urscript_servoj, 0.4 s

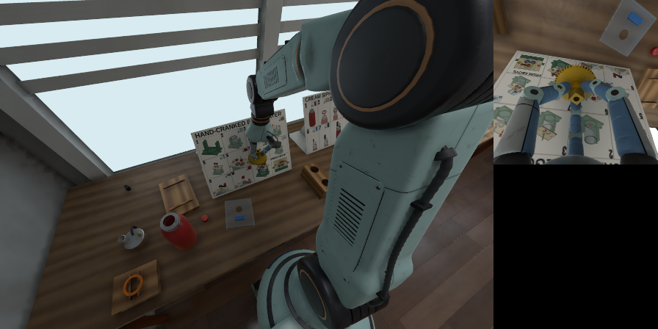R joints 7 9 111 1 56 -75, 421 -47 207, 0 0 -100, 37 93 0, 17, tips 0 -17 146, 15 8 146, -14 8 146. Torso joints 318. Base. Head -25 50. Camera 38 179 666, 58 -27 -76, -42 -91 0
servoj([0.1176, 0.1601, 1.9332, 0.0130, 0.9706, -1.3161])
rq_move(225)
set_thumb([0.000, -0.017, 0.146])
set_index([0.015, 0.008, 0.146])
set_middle([-0.014, 0.008, 0.146])
set_torso([0.318])
set_base([0.000, 0.000, 0.0000])
set_head([-0.4369, 0.8709])

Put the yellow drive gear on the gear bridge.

servoj([0.1173, 0.1612, 1.9319, 0.0132, 0.9712, -1.3159])
rq_move(252)
set_thumb([0.000, -0.004, 0.139])
set_index([-0.006, -0.002, 0.134])
set_middle([0.005, -0.001, 0.135])
set_base([0.001, -0.062, 0.0015])
set_head([-0.4351, 0.8723])
